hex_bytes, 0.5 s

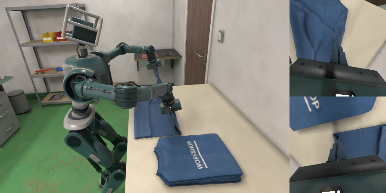R 136 575 840, 24 97 1, -97 24 -5, 4. L 73 477 1338, 25 97 2, 97 -25 3, 3. Base. Camera 1467, -2 44 90, 100 6 0

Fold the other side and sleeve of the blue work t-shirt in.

8019918A29567F0806FFF7E84A197A6997F57F9FFF800800800
